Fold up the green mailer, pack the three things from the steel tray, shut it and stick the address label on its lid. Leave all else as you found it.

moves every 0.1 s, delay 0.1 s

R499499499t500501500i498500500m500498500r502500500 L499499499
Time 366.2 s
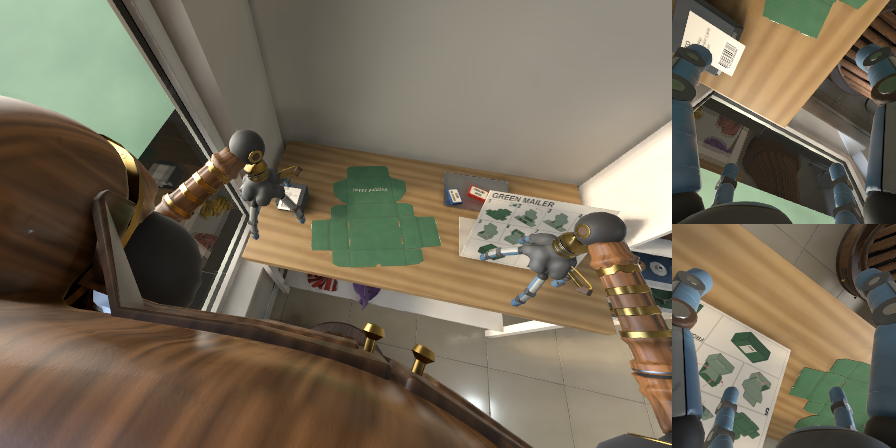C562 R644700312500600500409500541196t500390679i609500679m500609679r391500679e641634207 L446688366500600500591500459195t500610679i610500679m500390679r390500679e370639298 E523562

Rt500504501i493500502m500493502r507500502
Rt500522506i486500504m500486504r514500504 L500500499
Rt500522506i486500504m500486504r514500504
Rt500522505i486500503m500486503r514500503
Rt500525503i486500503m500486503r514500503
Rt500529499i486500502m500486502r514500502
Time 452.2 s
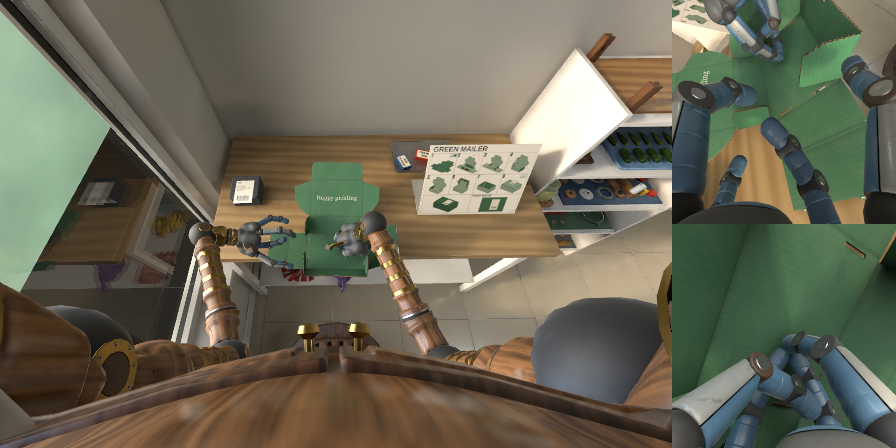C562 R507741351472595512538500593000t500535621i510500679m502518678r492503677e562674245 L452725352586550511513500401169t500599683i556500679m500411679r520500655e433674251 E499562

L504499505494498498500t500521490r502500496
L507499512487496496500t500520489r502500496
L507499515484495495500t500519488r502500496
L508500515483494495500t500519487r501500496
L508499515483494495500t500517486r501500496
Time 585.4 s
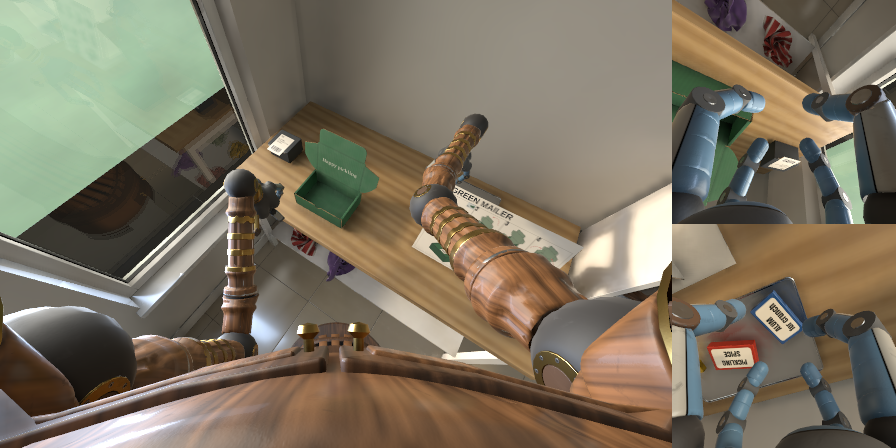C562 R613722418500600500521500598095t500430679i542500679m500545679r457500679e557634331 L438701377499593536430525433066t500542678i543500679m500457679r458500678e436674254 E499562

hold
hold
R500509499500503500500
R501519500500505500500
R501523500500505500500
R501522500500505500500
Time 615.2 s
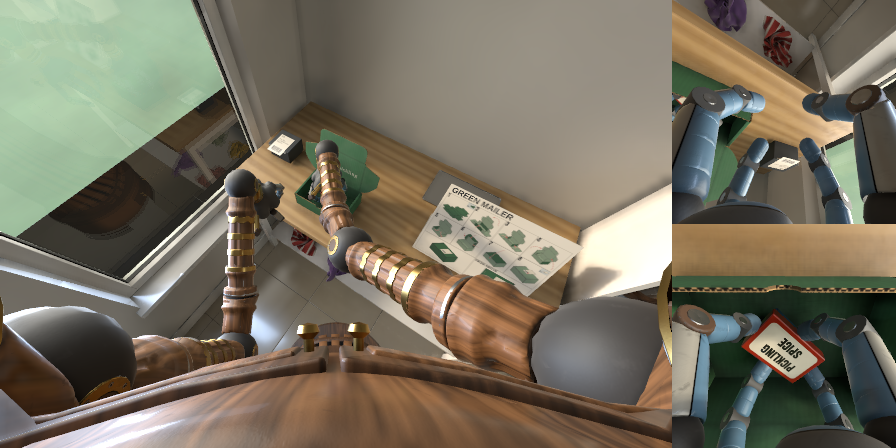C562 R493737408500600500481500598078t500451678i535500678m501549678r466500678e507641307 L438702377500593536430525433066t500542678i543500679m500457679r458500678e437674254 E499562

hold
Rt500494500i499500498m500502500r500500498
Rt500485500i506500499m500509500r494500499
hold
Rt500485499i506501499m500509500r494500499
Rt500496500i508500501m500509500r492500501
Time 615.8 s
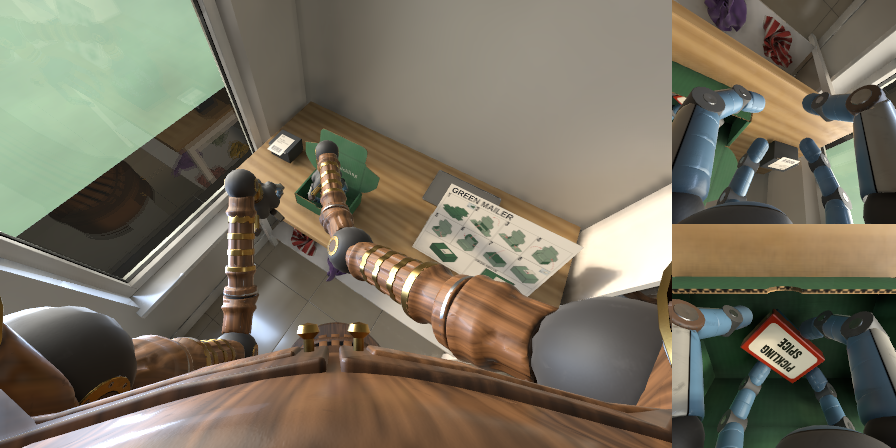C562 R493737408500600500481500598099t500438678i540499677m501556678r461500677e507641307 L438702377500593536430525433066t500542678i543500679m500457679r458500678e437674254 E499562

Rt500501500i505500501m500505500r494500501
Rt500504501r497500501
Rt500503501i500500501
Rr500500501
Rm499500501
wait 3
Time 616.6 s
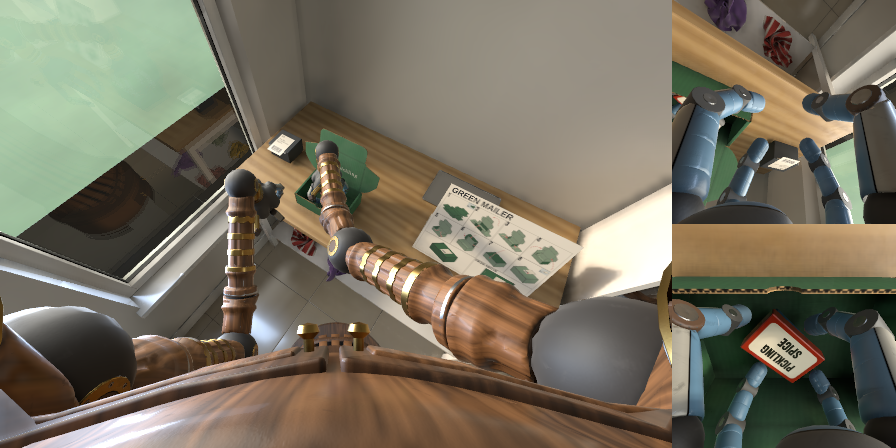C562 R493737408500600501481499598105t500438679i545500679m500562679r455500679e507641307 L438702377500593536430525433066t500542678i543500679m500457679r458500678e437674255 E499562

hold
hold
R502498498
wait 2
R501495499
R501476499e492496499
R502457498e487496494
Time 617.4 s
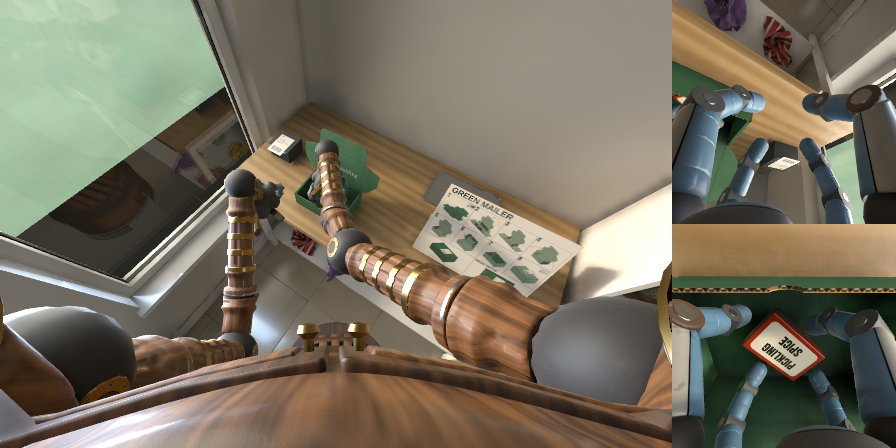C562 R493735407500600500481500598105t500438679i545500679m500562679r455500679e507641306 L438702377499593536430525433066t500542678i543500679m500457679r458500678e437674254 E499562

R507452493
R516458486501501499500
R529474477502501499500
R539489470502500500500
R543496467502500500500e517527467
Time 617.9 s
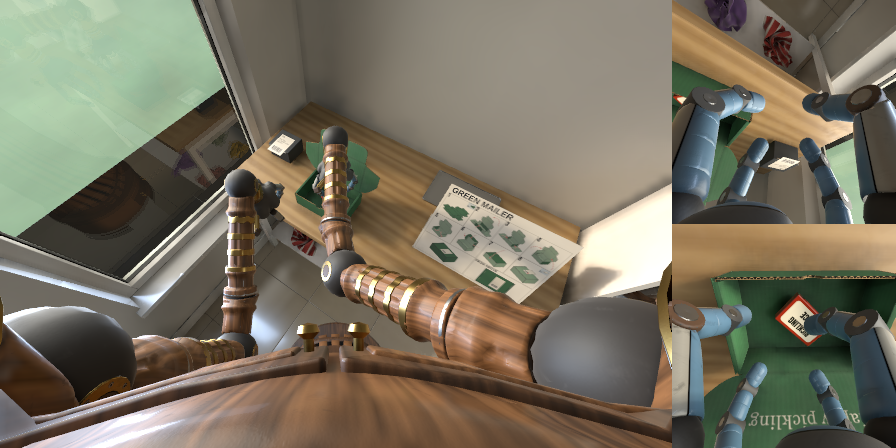C562 R502715400500600504482496598105t500438679i545500679m500562679r455500679e504647295 L438702377500593536430525433066t500542678i543500679m500457679r458500678e437674255 E499562

R543496467503500500500e520525467
R543496466503501499500
R543497466502501499500
R544497468502500500500
R546497471502500500500
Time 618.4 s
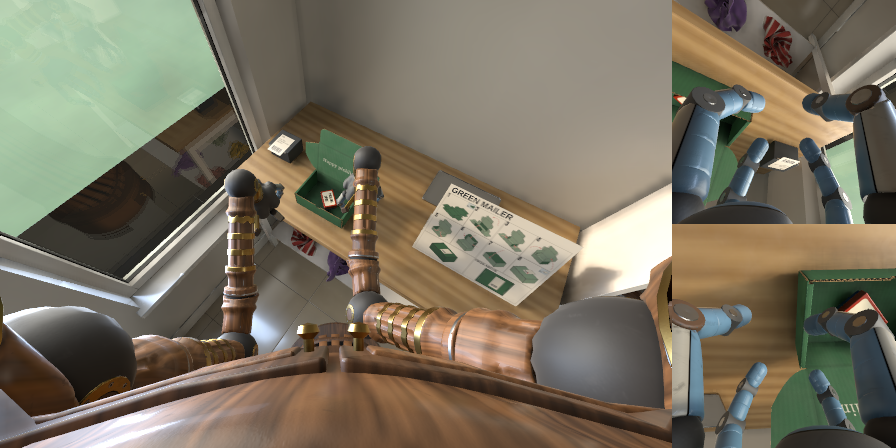C562 R524713382500599511483489598105t500438679i545500679m500562679r455500679e518663274 L438702377500593536430525433066t500542678i543500679m500457679r458500678e437674255 E499562

R549497478501501500500e532514483
R551498488501502500500e522508493
R549500504500503500500
R545502518499503500500
R537502528498503500500
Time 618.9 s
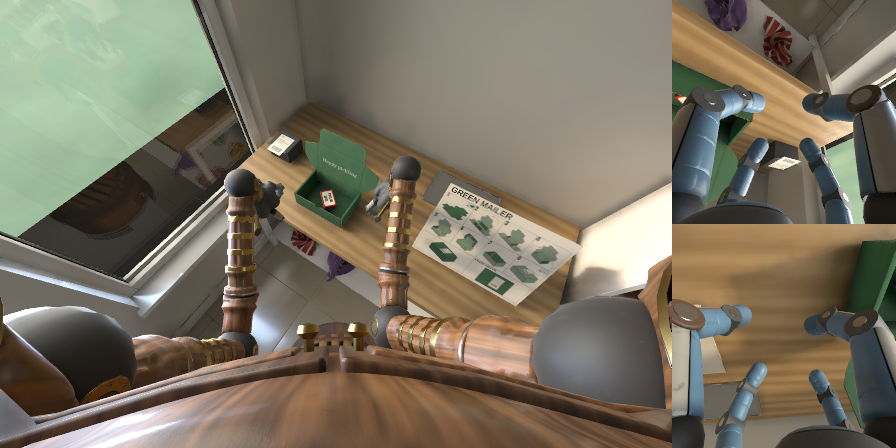C562 R550712378500599514486487598105t500438679i545500679m500562679r455500679e532669267 L438701378499593536430525433066t500542678i543500679m500457679r458500678e436674256 E499562

R530501533498503500500
R527501536498503499500
R528502539499503499500e492475553
R529502542499503499500
R529501543499503499500
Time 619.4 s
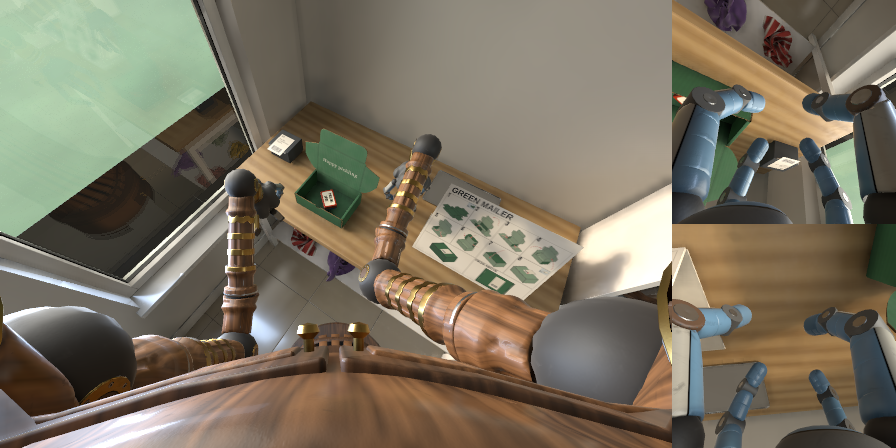C562 R568714397500600508491492599105t500438679i545500679m500562679r455500679e526658293 L438702377499593536430525433066t500542678i543500679m500457679r458500678e436674255 E499562

R529501544499503499500
R529502544499503500500
R531501542499503500500
R534501540499504499500
R539502533499507499500
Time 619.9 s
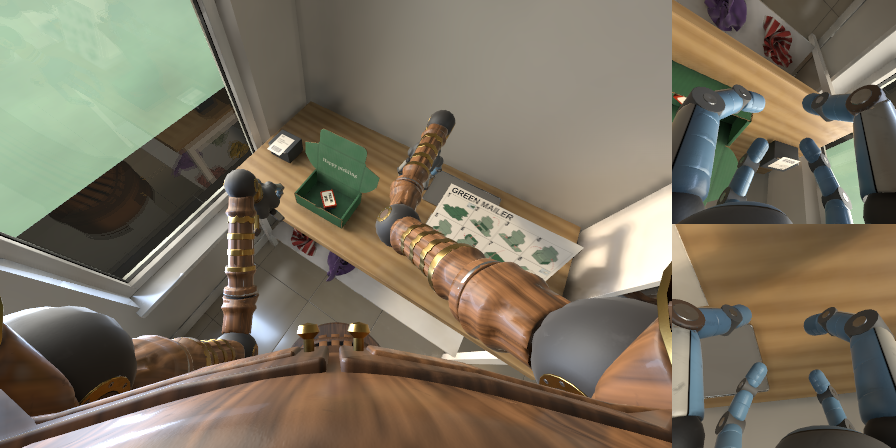C562 R585716420499600503497497600105t500438679i545500679m500562679r455500679e537641322 L438702377499593536430525433066t500542678i543500679m500457679r458500678e436674254 E499562

R545503522499509500500
R548503507500511500500e541477521
R549503491501513500500e529491508
R546503478501513499500e519504499
R543503470500513499500
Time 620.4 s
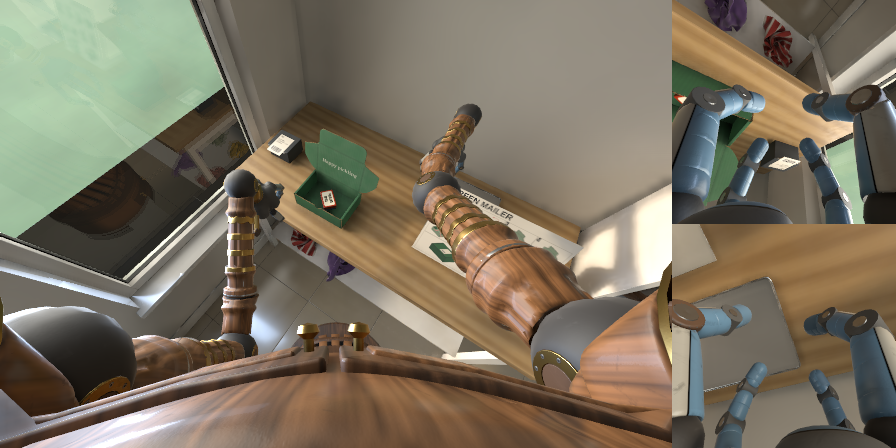C562 R610719424499600500517500599105t500438679i545500679m500562679r455500679e558628335 L438702377499593536430525433066t500542678i543500679m500457679r458500678e436674254 E499562

R540503466500513499500
R539503466500514500500
R539504465500513500500
R540504465500513499500
R540504465500513500500e514505495
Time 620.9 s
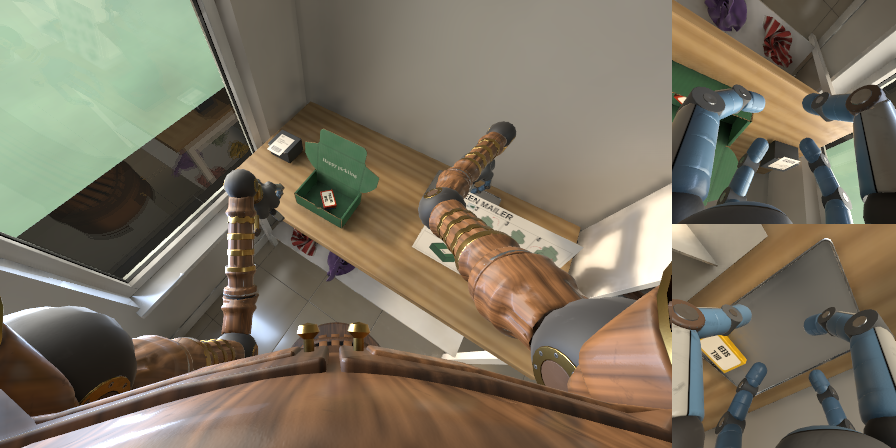C562 R633721406499600501541500591105t500438679i545500679m500562679r455500679e563635329 L438702377499593536430525433066t500542678i543500679m500457679r458500678e436674254 E499562

R539503466500513500500
R538503466499513499500
R539504465499513499500
R530502473500510500500
R513500487
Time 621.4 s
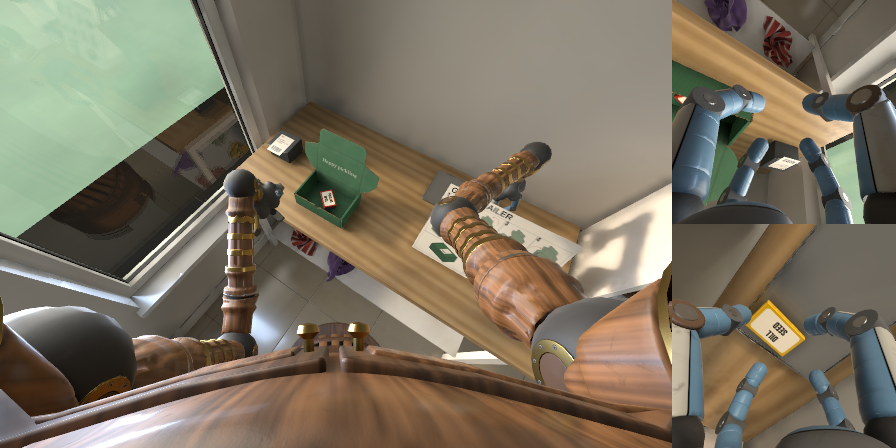C562 R655724387499600501563500578105t500438679i545500679m500562679r455500679e570639325 L438702377499593536430525433066t500542678i543500679m500457679r458500678e436674254 E499562

hold
R498498500499500499500
R498498500
hold
R499508499
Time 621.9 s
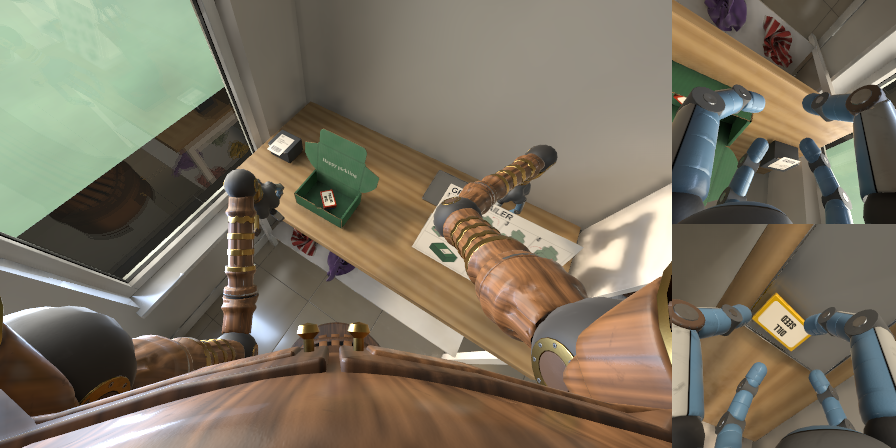C562 R656724385500600500564500577105t500438679i545500679m500562679r455500679e572639325 L438702377499593536430525433066t500542678i543500679m500457679r458500678e436674254 E499562

R498525500
R498531501
R499523500
R499516499
R498514499501500499500
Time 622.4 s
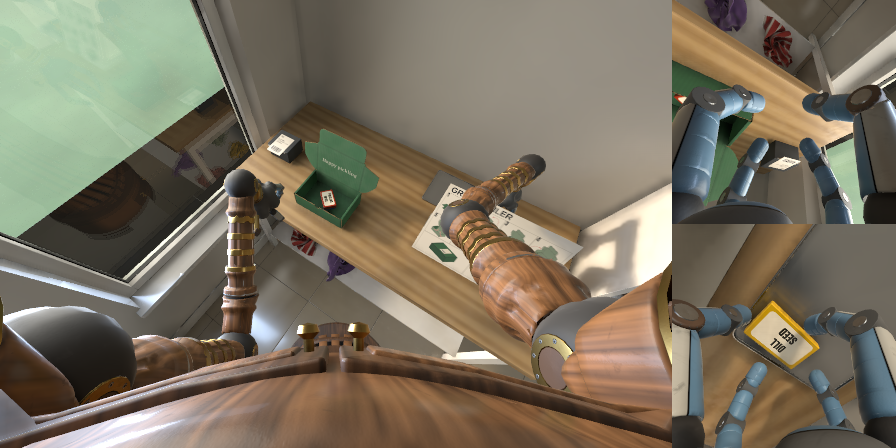C562 R656736386499600500564501576105t500438679i545500679m500562679r455500679e576639323 L438702377499593536430525433066t500542678i543500679m500457679r458500678e435674254 E499562

R499510500
R502504503
R503500506r500501500
R503501506r498502500
R502501504r497502501
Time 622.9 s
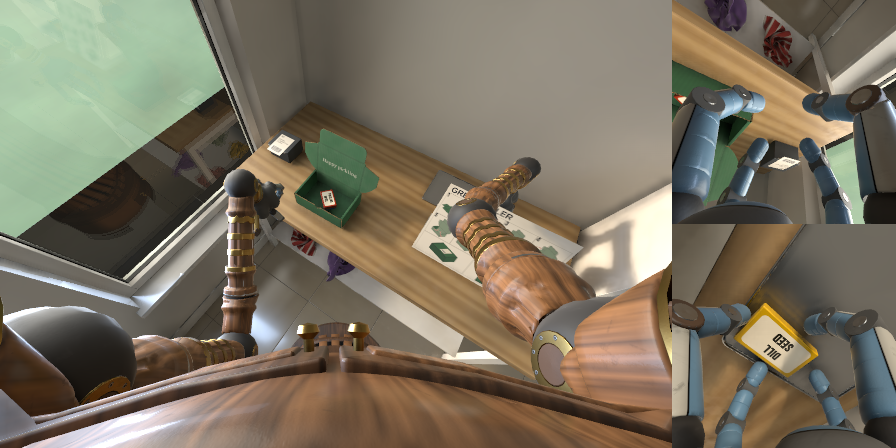C562 R657740388500600500564500577106t500436679i545500679m500562679r457499679e580638324 L438702377499593536430525433066t500542678i543500679m500457679r458500678e436674255 E499562

Rt500503500r495502501
R499501500t500506500r494502502
Rt500508500r492502502
Rt500509500r492502503
Rt500499500i495500500m500494500r505499501
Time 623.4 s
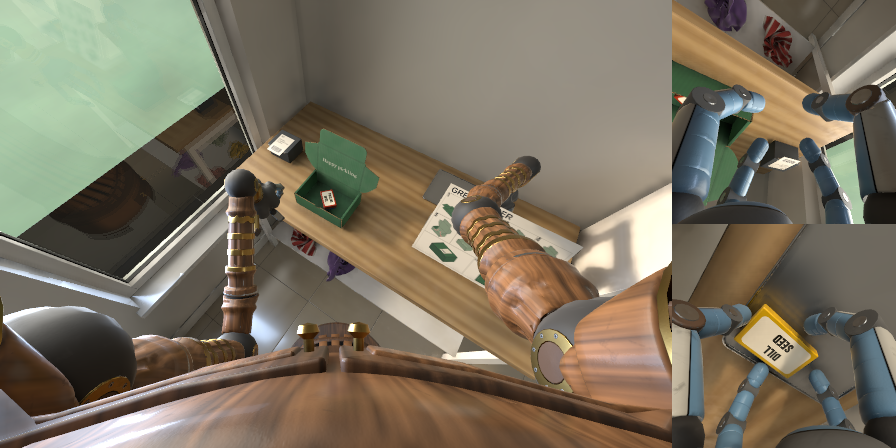C562 R658740389500600499564500577105t500438679i545500679m500562679r456502678e583637325 L438702377499593536430525433066t500542678i543500679m500457679r458500678e436674255 E499562

R500501499i489500500m500488500r511498500
Ri488500500m500488500r513498500
Ri488500500m500487500r513499500
Ri495500500m500487500r506499500
Ri500501499m500487500r500500499
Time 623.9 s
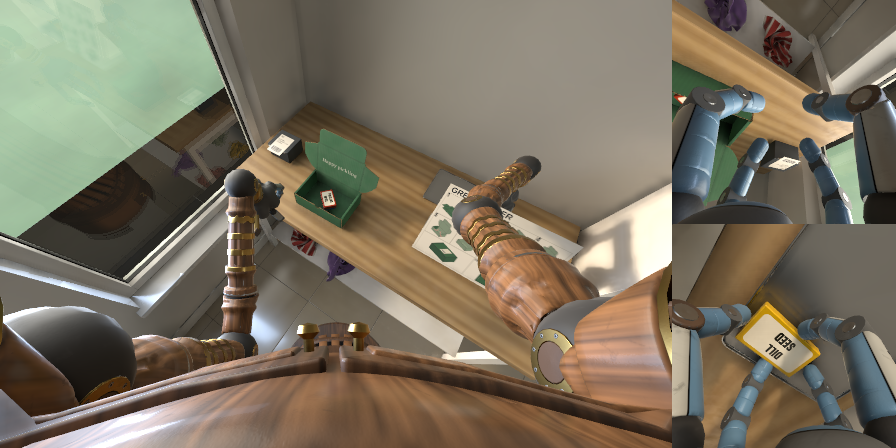C562 R658740389500600500564500577092t500437679i536499680m500548679r465500681e583637324 L438702377499593536430525433066t500542678i543500679m500457679r458500678e436674255 E499562

Rm500487499
Rt500509498i484501493m500488495r517500493
Rt500519496i471500487m500478490r530500487
Rt500527493i462500481m500469484r538500480
hold
Ri464499481
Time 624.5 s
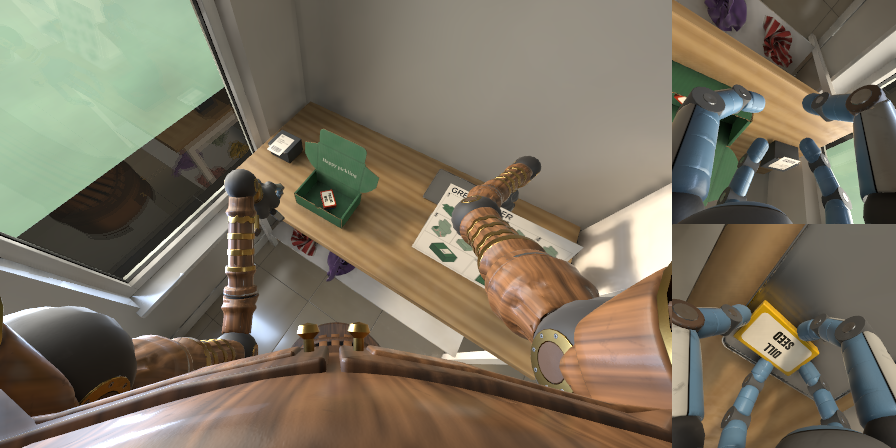C562 R658741389500600500564500577084t500438678i534500679m500541679r467500679e583637324 L438702377499593536430525433066t500542678i543500679m500457679r458500678e436674255 E499562

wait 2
Rt500499501i506500499m500507500r494500499
Rm500506499
Rt500499502
Ri507499500m500506499r493499500
Rt500500501i504500501m500505500r496500501
Ri502500501m500502501r498500501
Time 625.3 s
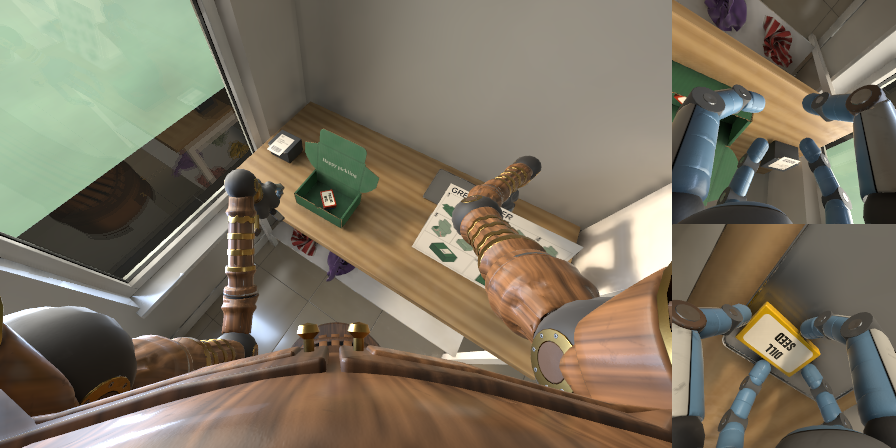C562 R658740389500600500564500577090t500437680i540500678m500547678r461500678e583637324 L438702377499593536430525433066t500542678i543500679m500457679r458500678e436674255 E499562

Rt500500499i499500501
Rt500500498m500498501r501500501
Rt500500497
Rr501500501
Rt500501499
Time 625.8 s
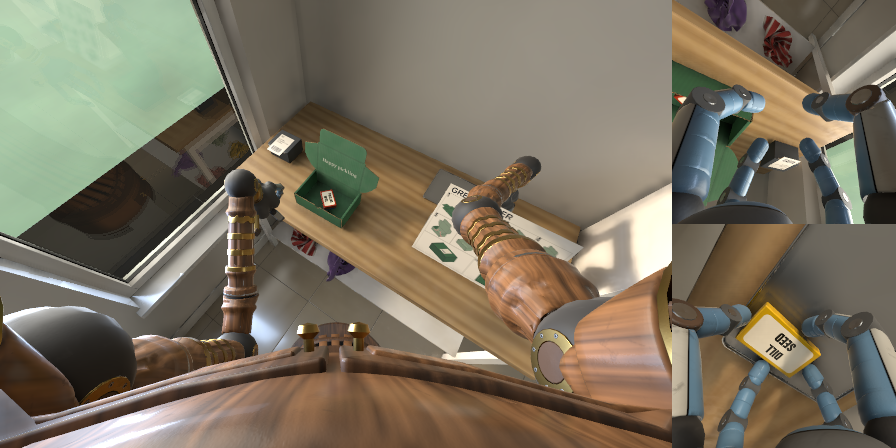C562 R658741389500600500564500577092t500437677i541500679m500549679r460500679e583637324 L438702377499593536430525433066t500542678i543500679m500457679r458500678e436674255 E499562

Rt500501501
R499500499t500502503r499501501
R500500501t500503504
R501500504t500504504r498501500
R502501506
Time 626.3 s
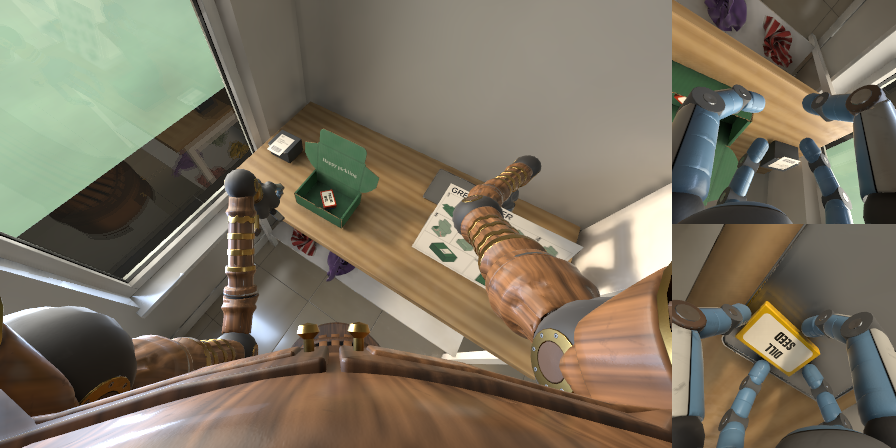C562 R658740390500600499564500577093t500436680i541500679m500548679r460500680e583636325 L438702377499593536430525433066t500542678i543500679m500457679r458500678e436674255 E499562

R503503507t500507500r500500499
R502504504t500508496
Rt500503496
Rt500499496
Rt500500496r499499501
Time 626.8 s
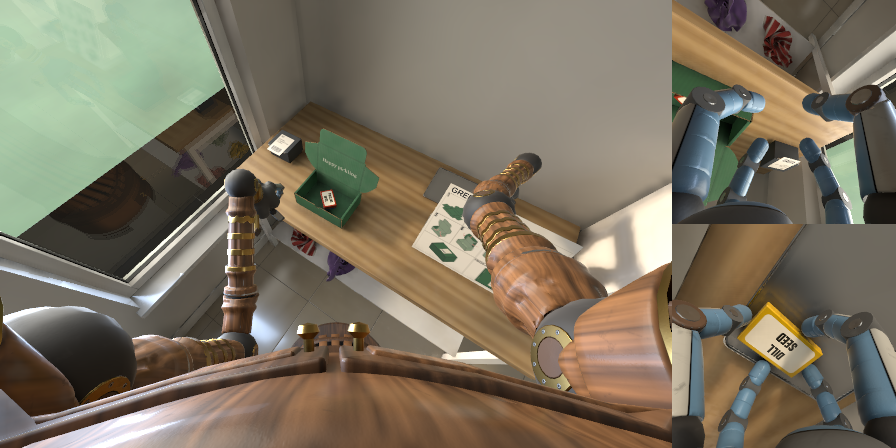C562 R659741392499600499564501577091t500438679i541500679m500548679r460500679e588633326 L438702377499593536430525433066t500542678i543500679m500457679r458500678e436674255 E499562

Rt500500501i496501500m501497500r503500500
Rt500498502i491501500m501492500r508500500
Ri487501500m500488500r513500500
Ri487500500m500488500r513500500
Rt500505499i493501496m500494497r507500496
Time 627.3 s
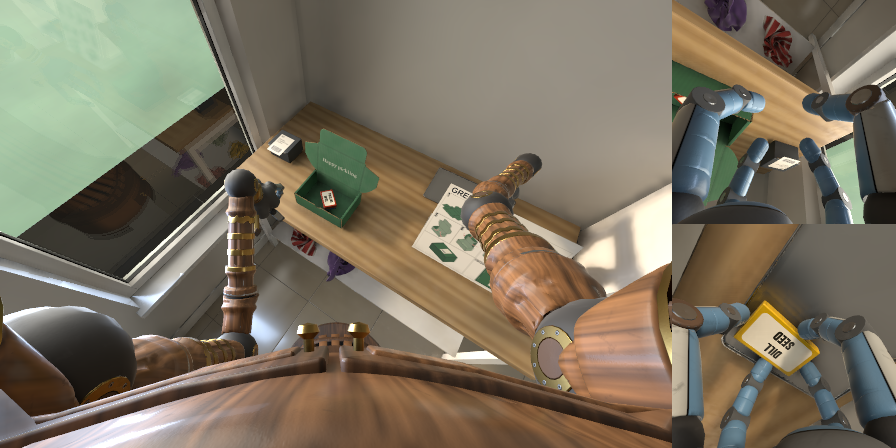C562 R659740392500600500564500577088t500435679i536499681m500542680r465499681e588634326 L438702377499593536430525433066t500542678i543500679m500457679r458500678e436674255 E499562

Rt500516497i480501489m500482491r519501489
R498503498t500525494i469501481m500471484r531501481
Rt500525494i466501481m500468484r533501481
R499500499t500525494i467501482
R499498500r532502482
hold
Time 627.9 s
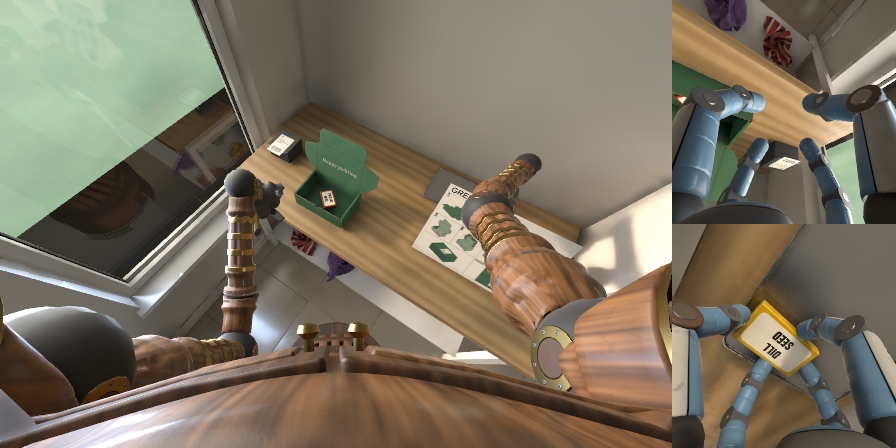C562 R659741392500600499564501577084t500437678i534499679m500540678r467499679e588634326 L438702377499593536430525433066t500542678i543500679m500457679r458500678e436674255 E499562

R499498499
R498494499
R498490499e495497504
R499486498
R499483498
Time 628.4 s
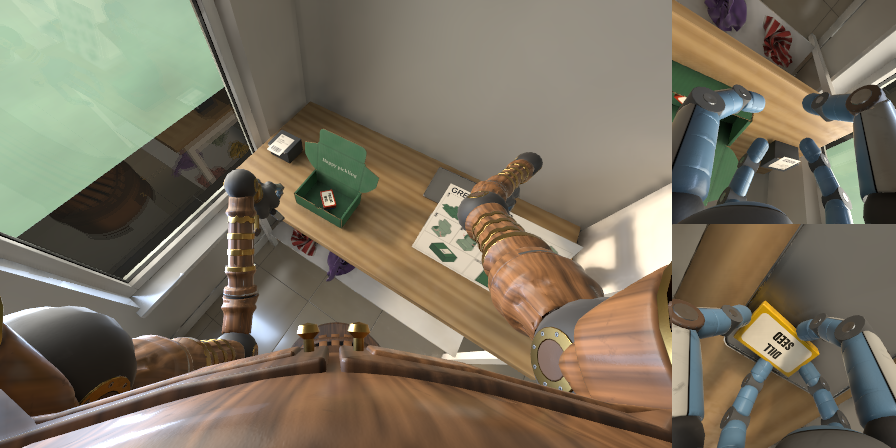C562 R659739392500600500564500577083t500438678i534499679m500540678r467499679e585634326 L438702377499593536430525433066t500542678i543500679m500457679r458500678e435674254 E499562

R498483499
R499484499
R499490499
hold
hold
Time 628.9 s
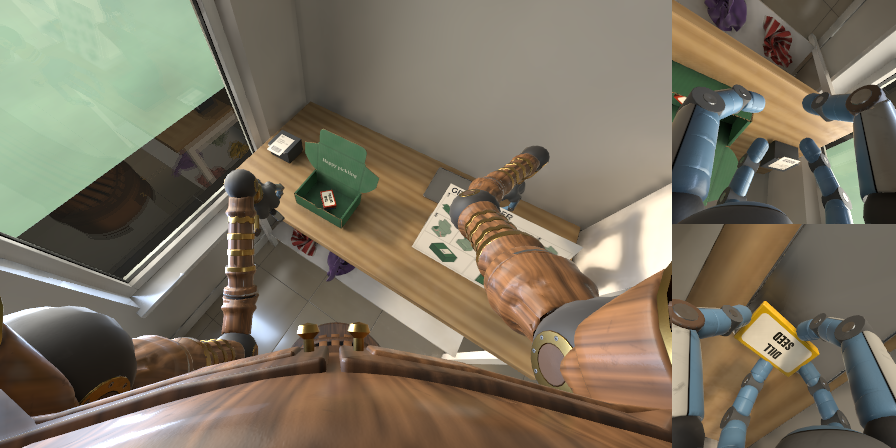C562 R659732392500600501564499577083t500438678i534499679m500540678r467499679e581634327 L438702377499593536430525433066t500542678i543500679m500457679r458500678e436674254 E499562

hold
Ri468502483
hold
R498498498
R497497498
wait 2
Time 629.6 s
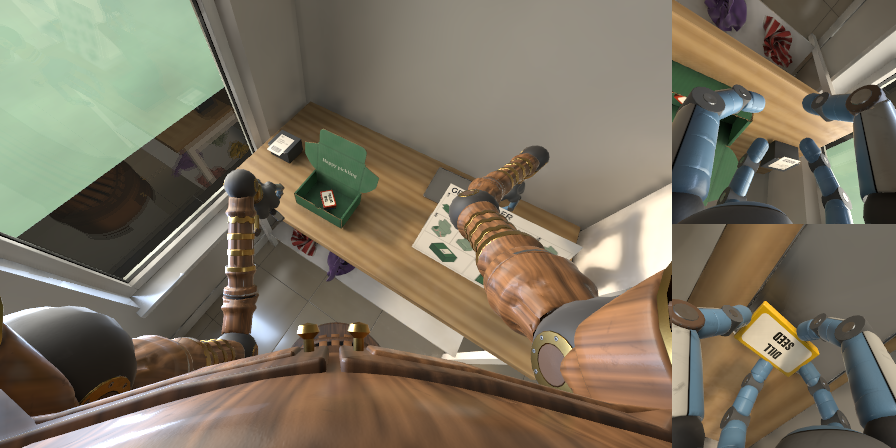C562 R658731392500600500564500577083t500438678i534499679m500540678r467499679e580634327 L438702377499593536430525433066t500542678i543500679m500457679r458500678e436674254 E499562

Rr531502483
hold
R492497504500498500500
R475494516500493500500
R461490526500489500500
R456489529499487500500
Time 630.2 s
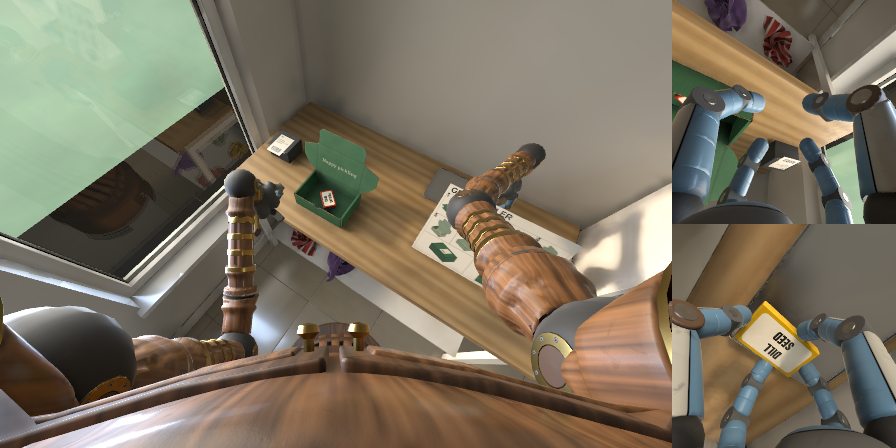C562 R654730396500600500561500580083t500438678i534499679m500540678r467499679e577634328 L438702377499593536430525433066t500542678i543500679m500457679r458500678e435674255 E499562

R456490529500487500500
R458490529500487500500e484489510
R458490528500487500500
R458489529500487500500
R458490528500487500500
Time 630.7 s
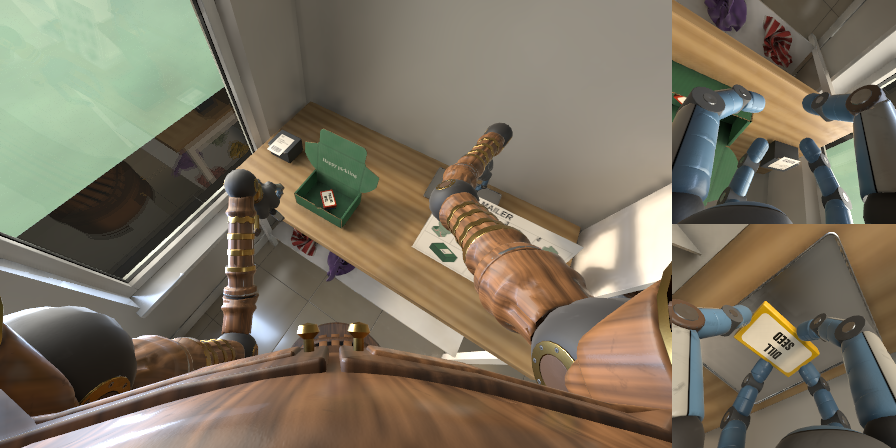C562 R631725413501600500539500592082t500438678i534499679m500540678r467499679e568631333 L438702377499593536430525433066t500542678i543500679m500457679r458500678e436674254 E499562

R457489528501487501500
R455489526501487501500t500524493i469502483m501470486r531503483
R454489521501487500500
R452489511501487500500
R451489497502488500500e460511491
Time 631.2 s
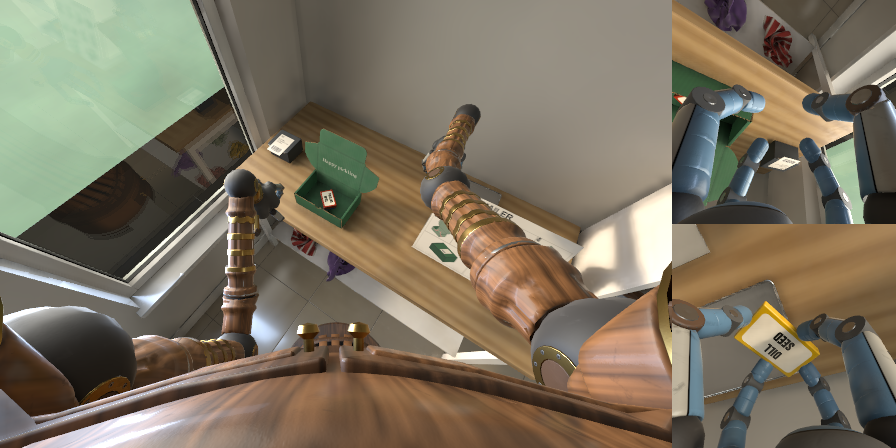C562 R607720429501600500514500599082t500439678i534500679m500541678r467500679e561625337 L438702377499593536430525433066t500542678i543500679m500457679r458500678e436674254 E499562

R453490484503490500500e452522480
R458492472503493500500
R465494464502495500500
R469495459502497500500
R472496456502497500500
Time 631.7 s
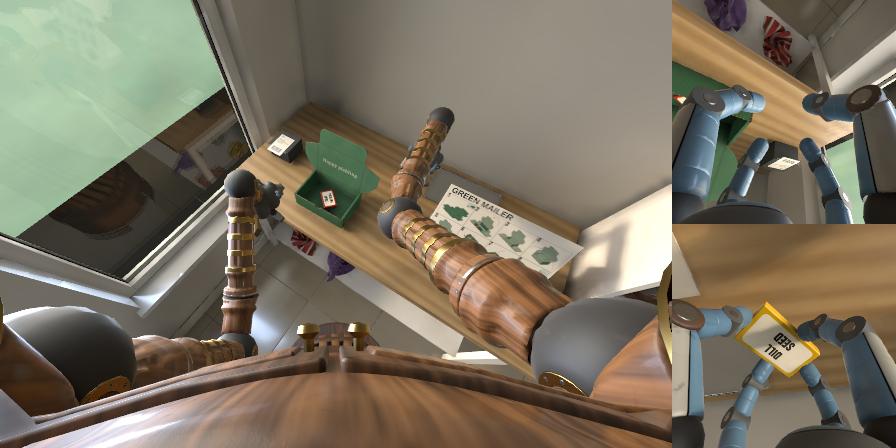C562 R583715420501600505496495600082t500439678i534500679m500541678r467500679e536640323 L438702377499593536430525433066t500542678i543500679m500457679r458500678e436674254 E499562

R473497454501497500500e478528454
R472497454501498500500e483525454
R472496455501498500500e490525452
R473496456501497500500e497524452
R475496458501498501500e503521454
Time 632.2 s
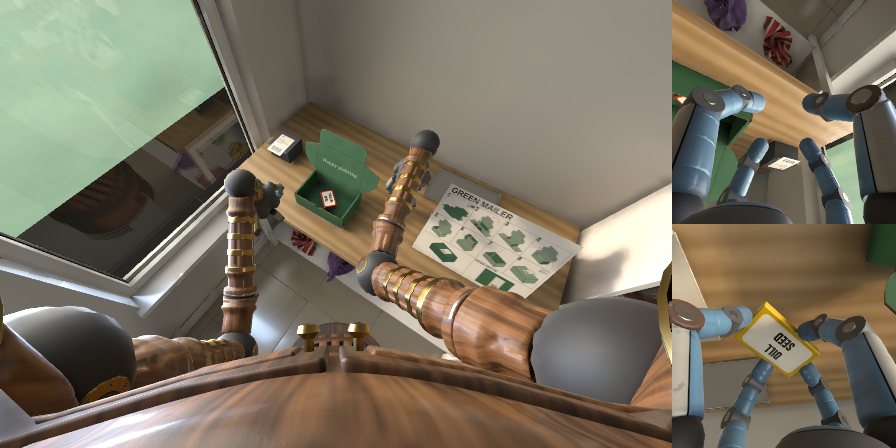C562 R566713397502599511491489599082t500440678i534500679m500541678r467500679e524657294 L438702377499593536430525433066t500542678i543500679m500457679r458500678e436674255 E499562

R476497461501498501500e508518457
R474497465501498501500e516517460
R471498467500498501500e529517463
R465499474499497501500e522511474
R457501484e498502488
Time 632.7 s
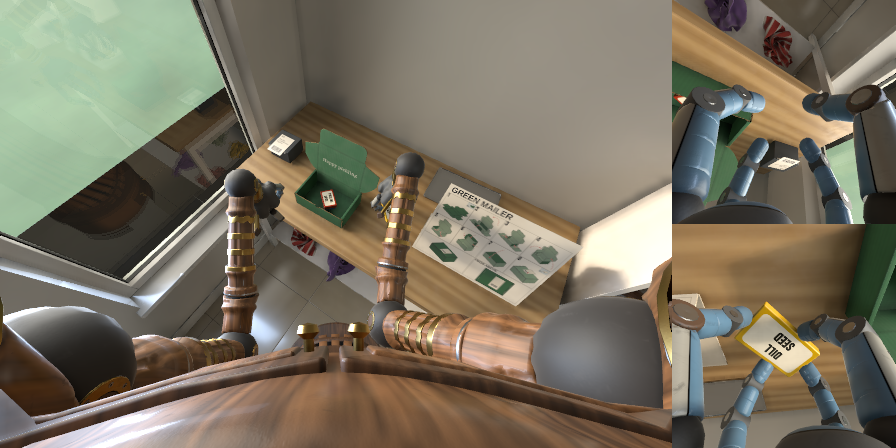C562 R550710378502599515486485598082t500440678i534500679m500541678r467500679e533669268 L438702378500593536430525433066t500542678i543500679m500457679r458500678e436674255 E499562

R452502499498498501500e474493504
R452504513496498500500e458485519
R455505524496499500500e454479530
R459505530496500501500i469502484m500469486r530503484e458476535
R461504532497500501500e463474537
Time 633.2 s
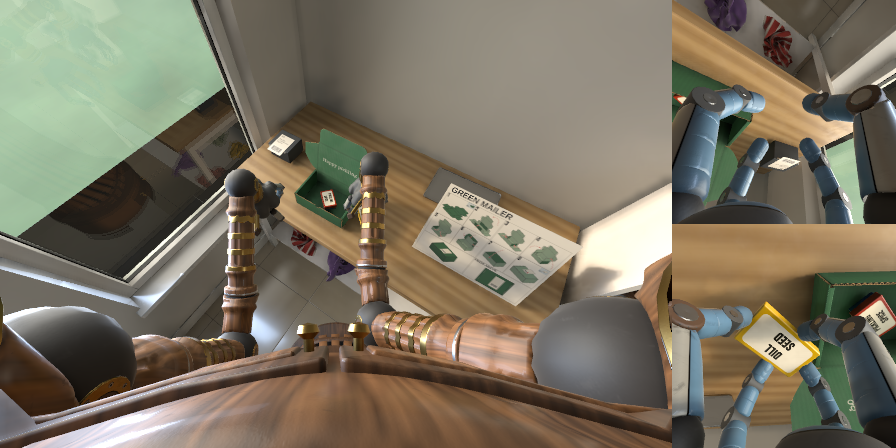C562 R525712381501599511482489598082t500440678i534500679m500541678r467500679e520665271 L438702378499593536430525433066t500542678i543500679m500457679r458500678e437674255 E499562

R462503533497500500500
R462504532497500500500
R462505533498500500500
R462505533498500500500
R463504532498499501500
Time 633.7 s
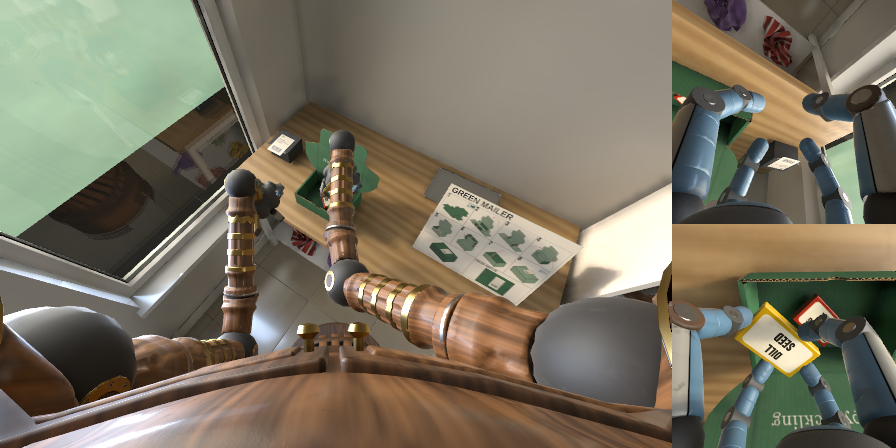C562 R503715399501600503482497598082t500440678i534501679m500542678r467501679e505649293 L438702377499593536430525433066t500542678i543500679m500457679r458500678e437674255 E499562

R471503525499499501500
R487501511
hold
hold
hold
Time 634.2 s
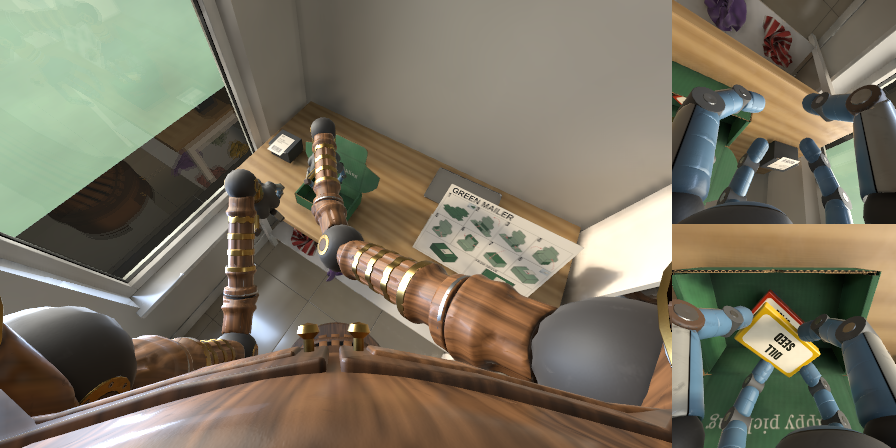C562 R491717410501600500481500598082t500440678i534501679m500542678r467501679e502638306 L438702377499593536430525433066t500542678i543500679m500457679r458500678e437674254 E499562

hold
hold
R502501500
hold
hold
